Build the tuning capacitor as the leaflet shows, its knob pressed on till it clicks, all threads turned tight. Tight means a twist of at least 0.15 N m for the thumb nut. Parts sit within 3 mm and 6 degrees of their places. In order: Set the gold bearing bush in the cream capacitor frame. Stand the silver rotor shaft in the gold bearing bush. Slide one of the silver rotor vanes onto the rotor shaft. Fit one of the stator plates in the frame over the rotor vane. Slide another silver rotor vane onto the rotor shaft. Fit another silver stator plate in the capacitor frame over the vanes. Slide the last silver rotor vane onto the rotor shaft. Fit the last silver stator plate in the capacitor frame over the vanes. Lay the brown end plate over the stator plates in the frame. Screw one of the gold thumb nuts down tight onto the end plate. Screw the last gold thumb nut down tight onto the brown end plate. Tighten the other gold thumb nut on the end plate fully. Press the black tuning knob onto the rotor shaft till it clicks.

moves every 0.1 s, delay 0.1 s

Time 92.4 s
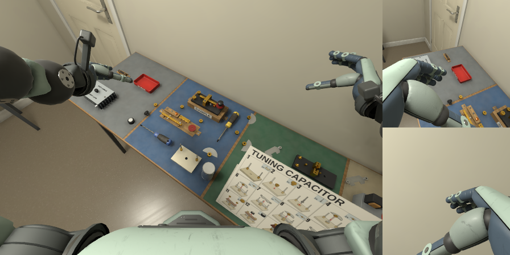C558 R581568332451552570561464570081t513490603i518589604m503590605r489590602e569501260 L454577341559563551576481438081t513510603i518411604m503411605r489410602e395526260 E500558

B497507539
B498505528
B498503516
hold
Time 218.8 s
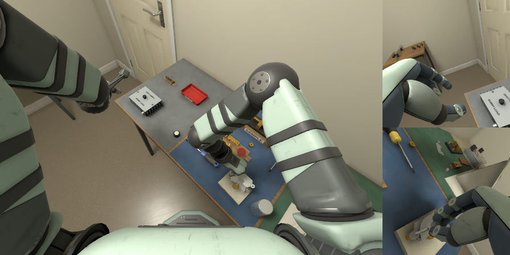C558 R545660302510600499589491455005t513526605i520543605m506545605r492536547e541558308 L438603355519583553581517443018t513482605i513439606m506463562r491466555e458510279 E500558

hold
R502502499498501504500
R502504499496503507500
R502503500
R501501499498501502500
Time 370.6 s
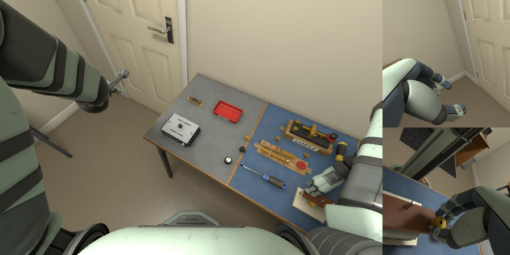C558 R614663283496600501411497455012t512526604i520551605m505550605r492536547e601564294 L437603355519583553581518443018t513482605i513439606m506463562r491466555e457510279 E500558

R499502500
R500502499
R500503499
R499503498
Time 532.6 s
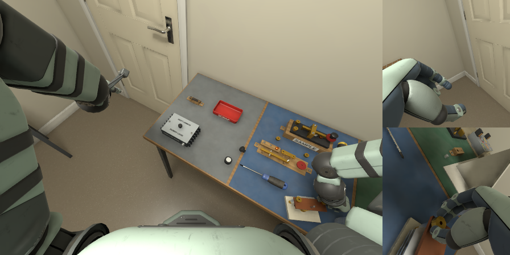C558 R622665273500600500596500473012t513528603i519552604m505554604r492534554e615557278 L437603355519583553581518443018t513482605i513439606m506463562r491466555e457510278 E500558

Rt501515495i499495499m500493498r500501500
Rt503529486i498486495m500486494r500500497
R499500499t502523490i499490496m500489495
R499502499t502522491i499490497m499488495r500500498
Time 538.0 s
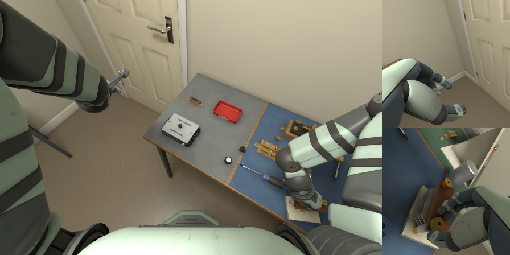C558 R601664275500600500592500460027t513520605i520559605m506559605r492534556e598560296 L437603355519583553581518443018t513482605i513439606m506463562r491466555e457510278 E500558

hold
hold
R500500499
hold
R500499499
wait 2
R499501499t500502500i500498500m500498500
R499502499t500505499i500499500r500500499
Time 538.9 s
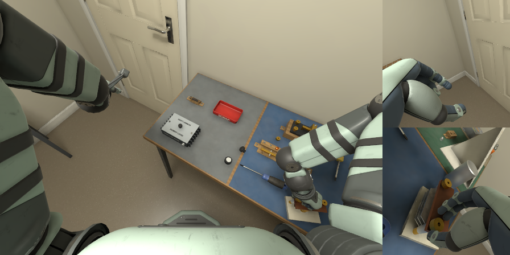C558 R601664275500600500591500460027t513520605i520559605m506559605r492534556e598560296 L437603355519583553581518443018t513482605i513439606m506463562r491466555e457510278 E500558

R499502499t501517496i499493499m499492498r500500498
Rt500501500i500499500m500499500r500500499
Rt501508498i500496499m500496499
Rt500495501i501502501m500503501r500500501
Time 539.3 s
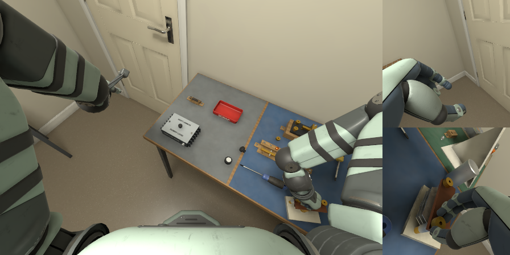C558 R601665275500600500591500460017t513526604i519555605m505555605r492534555e598561296 L437603355519583553581518443018t513482605i513439606m506463562r491466555e458510278 E500558

Rt500495501m500502501
Rt499494501
Rt500499500i500498500m500496500
Rt500501500i500495500m500495500
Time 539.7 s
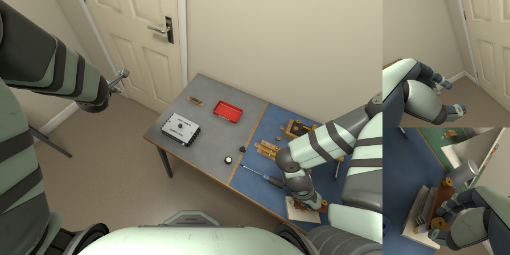C558 R601665275500600500591500460023t513521605i520556605m505556605r492534555e598561296 L437603355519583553581518443018t513482605i513439606m506463562r491466555e457510278 E500558

Ri500495500m500495500
Ri500495500m500495500
Ri500494500m500500499
Ri500494500m500500499
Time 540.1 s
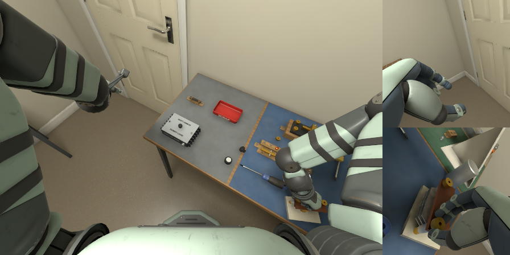C558 R601665275500600500591500460017t513523604i520551606m505552606r492534555e598561296 L437603355519583553581518443018t513482605i513439606m506463562r491466555e457510278 E500558

Rt500506499i499497499m500495498
Rt502520494i498491496m499488496r500500498
R498499499t503532486i496485492m499483492
Rt504534483i496482491m499482490r500500497
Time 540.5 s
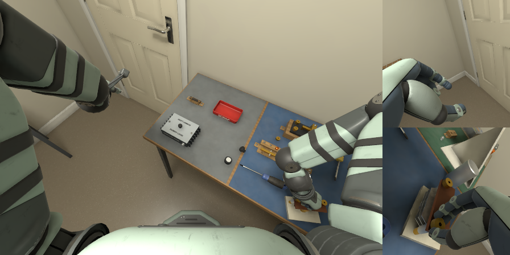C558 R601665275500600500591500460012t513525604i520549606m505551605r492534555e598561296 L437603355519583553581518443018t513482605i513439606m506463562r491466555e457510278 E500558

R498501499i497482491m498480489
R498503499t503530485i497484493m498482491r500500498
R499504498t503527488i497487494m500484492r500500498
Rt504530486i499484493m500482491r500500498
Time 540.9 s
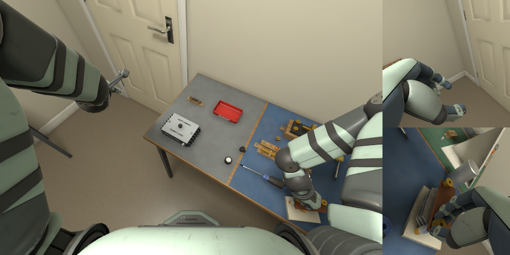C558 R601665276501600500592499460010t512527604i517548605m503550605r492534552e598562297 L437603355519583553581518443018t513482605i513439606m506463562r491466555e457510278 E500558

R498503497500504501500t504533483i499482492m501480490r500500498
R498503498500512501500i495484493r500500498
R498503498500518501500i496487494m499479489r500501498
R499502498500520500500i497491496m500478488r500501498
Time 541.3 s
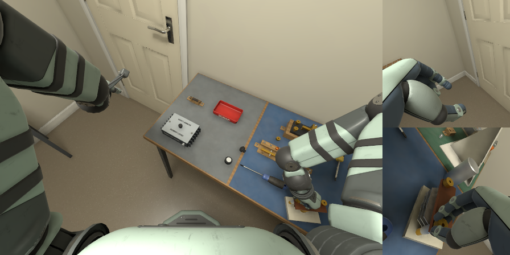C558 R601666276500600500587500451005t512528604i521540603m503552606r492534549e600561295 L437603355519583553581517443018t513482605i513439606m506463562r491466555e458510278 E500558

R500502498500520500500i497499499m500477487e510502492
R500502498500521500500
R499503497500521501500t508531483i499496498r500501499
R499503496501520501500t510531483i500499500
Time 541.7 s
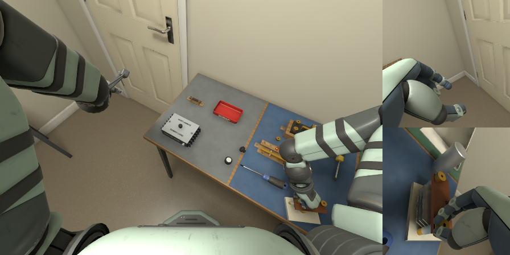C558 R601666276501600500570499429004t508529603i518538601m505553606r492535548e604560292 L437603355519583553581517443018t513482605i513439606m506463562r491466555e458510278 E500558

R499503497501519501500i500501501m499476487
R499503497500516500500
R498503497500512500500t511531483i500503501
hold
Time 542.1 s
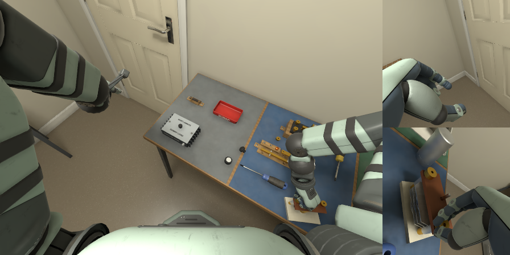C558 R601666276501600499552499415004t508529603i518537601m505554606r492536547e607560289 L437603355519583553581518443018t513482605i513439606m506463562r491466555e458510279 E500558

hold
hold
R498500497t509524489m500480490
R498498497t503509498i500501501m500493498
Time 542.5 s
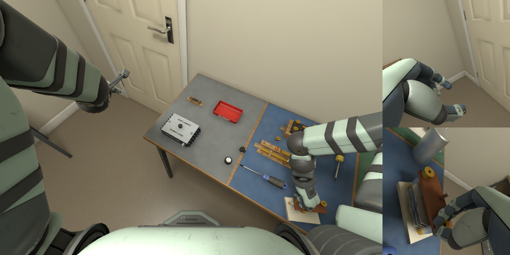C558 R601666276501600500550499413004t508529603i518538601m504555606r492536547e607560289 L437603355519583553581518443018t513482605i513439606m506463562r491466555e457510278 E500558

R498493496t500499500i500500499m500499500
R499488497i500501500m500499500
R499483498t500499499m500500499
R499482499i500502500
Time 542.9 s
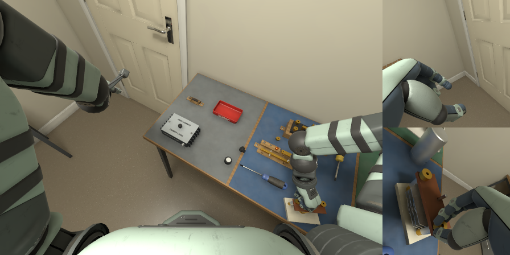C558 R601663275500600500549500413006t508529603i518538601m504555607r492536547e608557287 L437603355519583553581518443018t513482605i513439606m506463562r491466555e457510278 E500558

R499488499t502496501i501510502m500503499r500499503
Rt503493501i502516503m500506499r500499504
Rt504492502i502517504m501506500r500499504
Ri501512502m501503500r500499505
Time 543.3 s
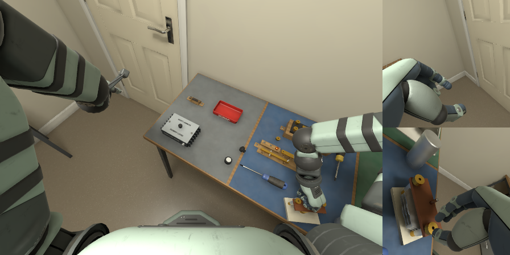C558 R601659275500600500549500413019t510524603i519550604m505559605r492535550e609555286 L437603355519583553581518443018t513482605i513439606m506463562r491466555e457510279 E500558

R499499499t502499501i500504501m501498500r500499504
R495498502500494500500t501497500i500504500m500500499r500499503
R490496506500486500500t501494500i500507500m500505500r500500502
R486496509500481500500t500490500i500510500m500509500
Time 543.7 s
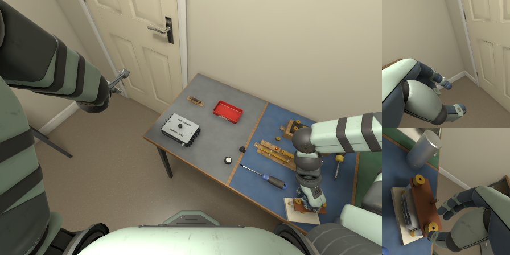C558 R600659276500600500554500416028t512519604i520559605m505560605r492534555e606554288 L437603355519583553581518443018t513482605i513439606m506463562r491466555e457510279 E500558

R486496510500480500500t500490500i500510500m500509500
R486496510500480500500e472493520
R486496509500480500500t500497500e471493519
R486496509501480500500
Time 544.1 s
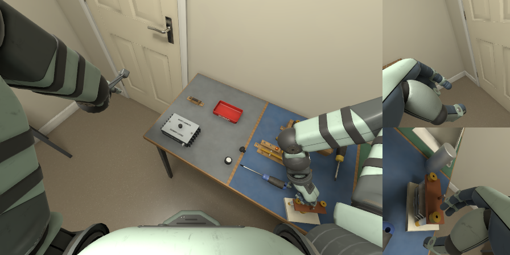C558 R595657280500600500575500434048t512509604i520570605m505570605r492534555e595552296 L437603355519583553581518443018t513482605i513439606m506463562r491466555e458510278 E500558

R486496509501480500500
R487496509500480500500
R486497509500480500500
R486497509500480500500
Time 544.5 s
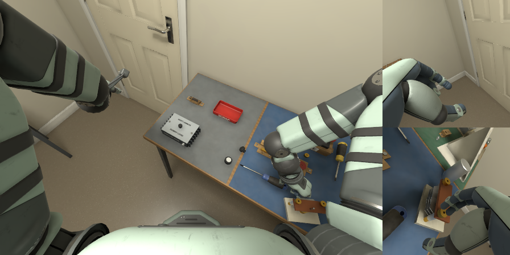C558 R589656285500600500591500459049t512509604i520570605m505570605r492534555e586551301 L437603355519583553581518443018t513482605i513439606m506463562r491466555e458510278 E500558

R486497510500480499500
R486497510500480500500e473497509
R486497509500480500500e469495508
R487497509500480500500
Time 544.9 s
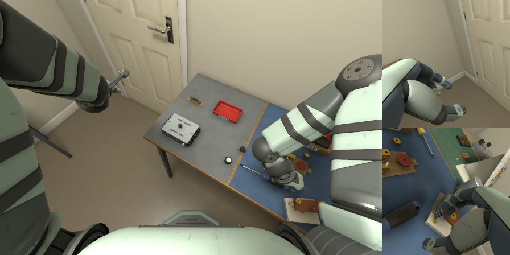C558 R583655289500600500599500487049t512509604i520570605m505570605r492534555e574550305 L437603355519583553581518443018t513482605i513439606m506463562r491466555e458510278 E500558

R487497509500480500500
R487498509500480500500
R487498509500480500500
R487499510501480500500
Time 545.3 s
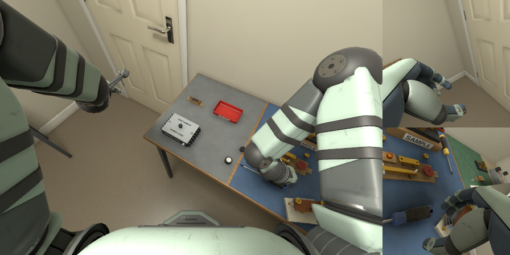C558 R578654293500600500599500516049t512509604i520570605m505570605r492534555e566550307 L437603355519583553581518443018t513482605i513439606m506463562r491466555e458510278 E500558

R486499510501480500500e475498502
R486499509500480500500e475496501
R486499509500480500500
R487500509500480500500
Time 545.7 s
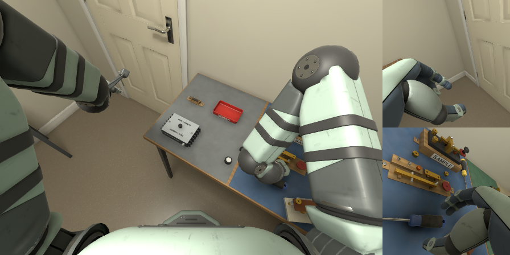C558 R573654298500600500590500543049t512509604i520570605m505570605r492534555e557549308 L438603355519583553581517443018t513482605i513439606m506463562r491466555e458510279 E500558

R487500509500480500500
R488500509500480500500
R487501510501480500500
R487501509501480500500
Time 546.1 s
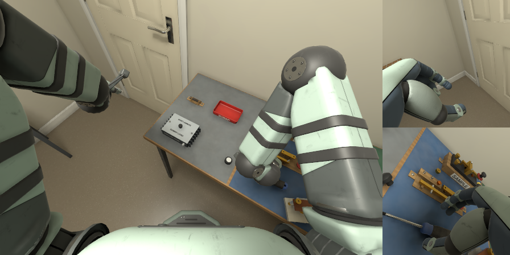C558 R567654302500600500574500567049t512509604i520570605m505570605r492534555e554550308 L437603355519583553581517443018t513482605i513439606m506463562r491466555e458510279 E500558

R487501509500480500500
R487501509500480500500
R487502510500480500500
R487502509500480500500e525499498
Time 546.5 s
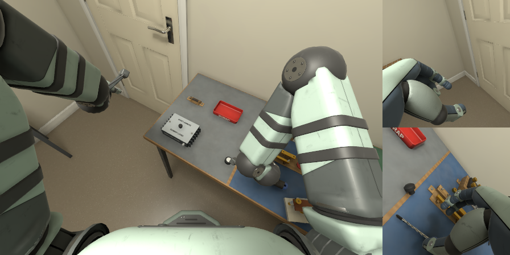C558 R562655306500600500551500586049t512509604i520570605m505570605r492534555e557550308 L438603355519583553581517443018t513482605i513439606m506463562r491466555e458510279 E500558

R487502509500480500500e534499496
R487503508500480500500
R488504508500480500500
R488504509500480500500
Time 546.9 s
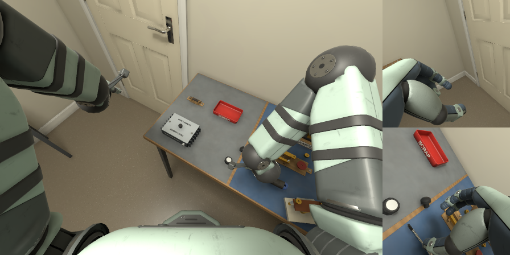C558 R556656311500600500525500597049t512509604i520570605m505570605r492534555e572549305 L438603355519583553581517443018t513482605i513439606m506463562r491466555e458510278 E500558

R487504509500479500500
R487505508500479500500
R487507508500479500500
R488509507500479500500
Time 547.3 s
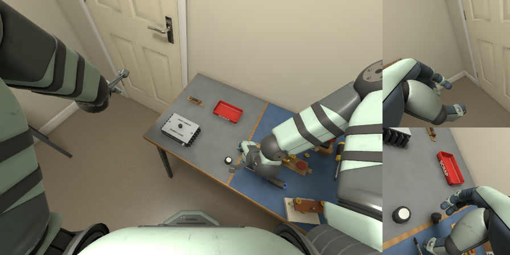C558 R551658315500600500497500600049t512509604i520570605m505570605r492534555e591551299 L437603355519583553581518443018t513482605i513439606m506463562r491466555e457510278 E500558

R489510507500478500500
R490511506500478500500
R492513504500479500500
R495516502501482500500
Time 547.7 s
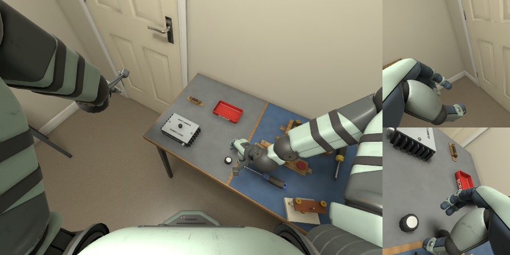C558 R547663318500600500468500595049t512509604i520570605m505570605r492534555e597557296 L437603355519583553581518443018t513482605i513439606m506463562r491466555e457510278 E500558

R498518500501486500500
R499514499500492500500
hold
R499500499500499500500
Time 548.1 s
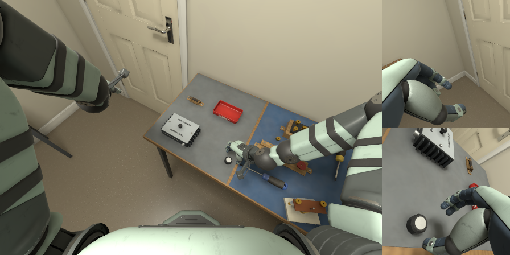C558 R546669318500600500453500588049t512509604i520570605m505570605r492534555e598561297 L437603355519583553581518443018t513482605i513439606m506463562r491466555e457510278 E500558

hold
hold
R497508500
R495517500
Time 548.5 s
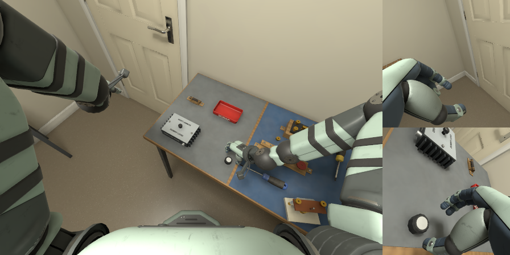C558 R546669319500600500452500588049t512509604i520570605m505570605r492534555e597562297 L437603355519583553581518443018t513482605i513439606m506463562r491466555e458510278 E500558

R494522499e493522507
R495521500e494521506
R496518500e495519504
R498514499
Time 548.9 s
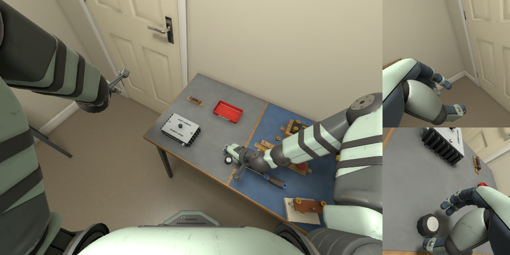C558 R544678319500600500452500588049t512509604i520570605m505570605r492534555e595571299 L437603355519583553581518443018t513482605i513439606m506463562r491466555e458510278 E500558

R499508498
hold
hold
hold
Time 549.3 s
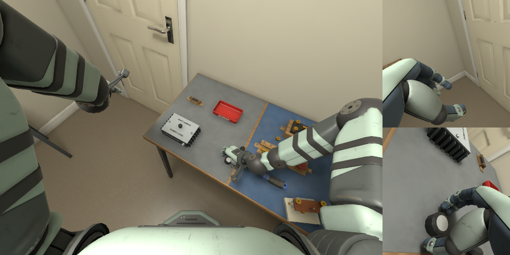C558 R544681319500600500452500588049t512509604i520570605m505570605r492534555e594573300 L437603355519583553581518443018t513482605i513439606m506463562r491466555e458510278 E500558

Rt500504500i500496500m500497500
Rt500506500i500494500m500495500
Rm500495500
Rt500505500i500495500m500495500
Rt500504500i500495500m500495500
Rt500504500m500495500
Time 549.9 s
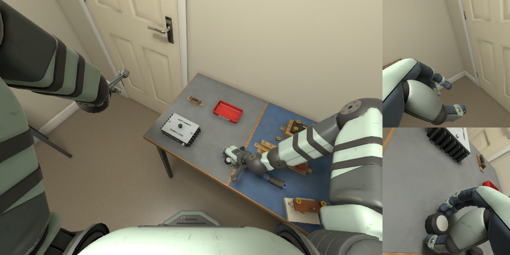C558 R544681319500600500452500588038t512514604i520564605m505565605r492534555e594573300 L437603355519583553581518443018t513482605i513439606m506463562r491466555e458510278 E500558

Rt500504500i500496500m500495500
Rt500504500i500496500m500495500
Rt500499500i500496500m499500500
Rt500501500i500501500m500499500
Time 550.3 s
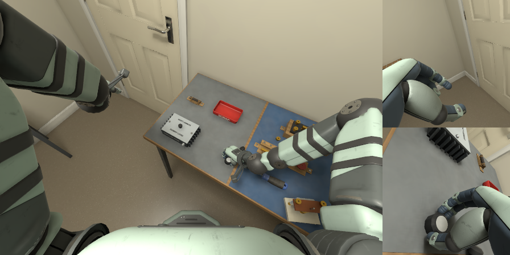C558 R544681319500600500452500588030t512517605i520559605m505560606r492534555e594573300 L437603355519583553581518443018t513482605i513439606m506463562r491466555e458510278 E500558

Rt501508499i500499500m500497499r500500499
Rt501514497i499496499m500494498r500500497
Rt501515496i499493498m500493497
hold
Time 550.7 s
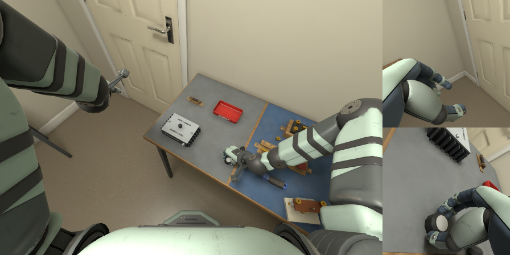C558 R544681319500600500452500588028t513519604i520559605m505560605r492534553e594573300 L437603355519583553581518443018t513482605i513439606m506463562r491466555e458510278 E500558

Rt501514497i499492499m500492498r500500498
Ri499493499r500500498
Rr500500498
hold
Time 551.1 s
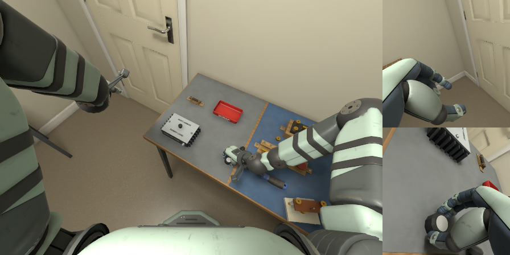C558 R544681319500600500452500588027t513519604i520558605m505559605r492534551e594573300 L437603355519583553581518443018t513482605i513439606m506463562r491466555e458510278 E500558

Rr500500498
R500496499
R500490499
R499482499r500501498
R499477499
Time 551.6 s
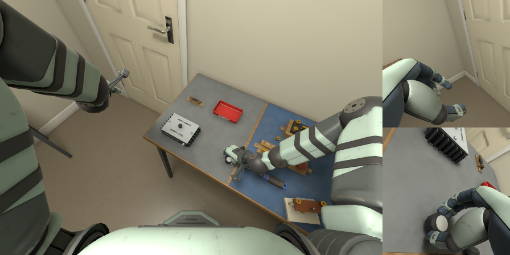C558 R544677319500600500452500588027t513519604i520558605m505559605r492534549e595570299 L437603355519583553581518443018t513482605i513439606m506463562r491466555e457510278 E500558

R499480499
R500489499
Rr500501499
hold
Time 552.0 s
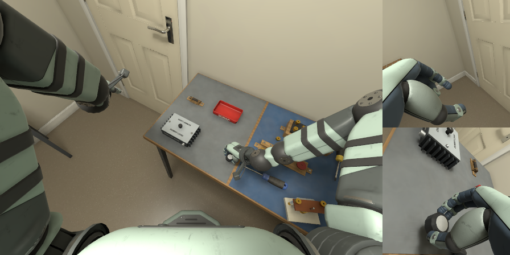C558 R544672319500600500452500588027t513519604i520558605m505559605r492535547e596565298 L437603355519583553581518443018t513482605i513439606m506463562r491466555e458510278 E500558

hold
R511491491498498503500
R524481482496496507500
R534473475495494509500
R538470471494492509500
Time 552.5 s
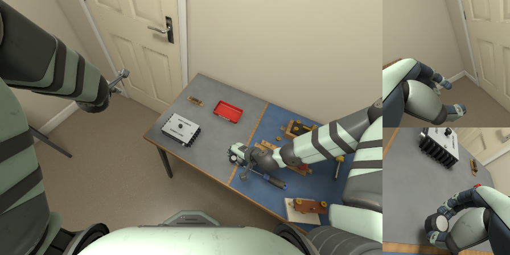C558 R551667314494600496449500586027t513519604i520558605m505559605r492536547e608559288 L438603354519583553581517443018t513482605i513439606m506463562r491466555e458510278 E500558

R540469469494492508500
R539470469495492507500
R539472467496492505500
R540475467497491502500
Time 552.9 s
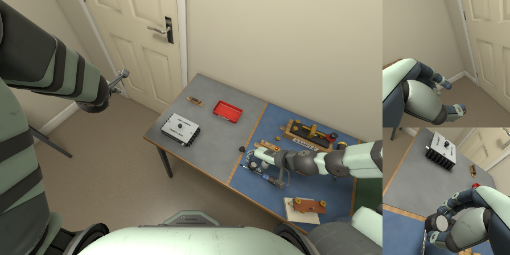C558 R566655302483598488439499580027t513519604i520558605m505559605r492536547e618546267 L437603355519583553581518443018t513482605i513439606m506463562r491466555e457510279 E500558

R542478466499491500500
R544482465500492499500e488469490
R545487463501492498500e486476502
R546490463502492496500e488484505
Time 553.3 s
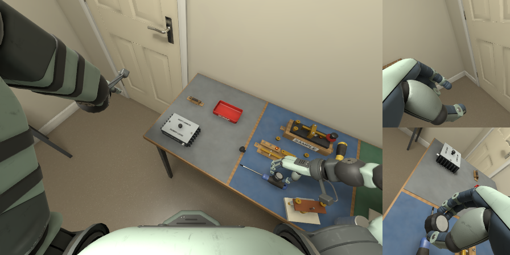C558 R584647288484598485430499572027t513519604i520558605m505559605r492536547e615533261 L437603355519583553581518443018t513482605i513439606m506463562r491466555e457510279 E500558

R544495463504492495500e495495504
R544501462506492494500e502504502
R540511465507492493500
R532521471508493493500
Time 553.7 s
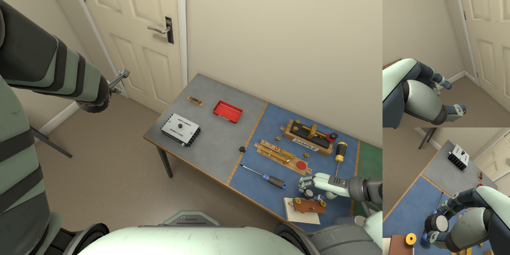C558 R603646273493599491422500563027t513519604i520558605m505559605r492536547e615534261 L437603355519583553581518443018t513482605i513439606m506463562r491466555e457510279 E500558

R518527482506495495500
R506526492503498497500
R500516499501499498500
hold
